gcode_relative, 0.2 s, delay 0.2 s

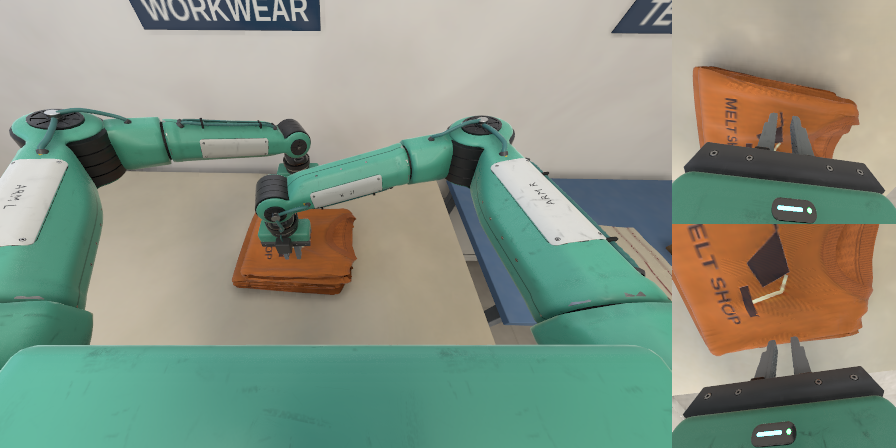R 424 115 155, -1 -1 -100, 1 -100 1, 21. L 623 105 158, 0 0 -100, 0 -100 0, 20. Base. Head 0 53. Camera 131 1 675, 60 0 -80, 0 -100 0

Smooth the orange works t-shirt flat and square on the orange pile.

T1 G91 G1 X3.6 Y35.3 Z-3.2 A0.4 B-0.1 C0.0 S13.5
T2 G91 G1 X-0.5 Y35.5 Z-3.0 A-0.1 B0.0 C0.5 S14.2
